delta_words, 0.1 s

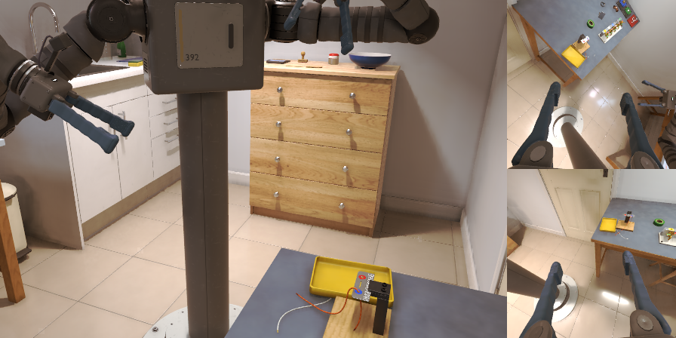R -245 216 742, 83 56 3, 8 -8 -99, 124. L 139 44 917, -17 78 -61, -91 -36 -20, 124. Camera 459, 1 35 94, 100 -1 0

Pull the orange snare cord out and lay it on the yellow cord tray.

R close 3
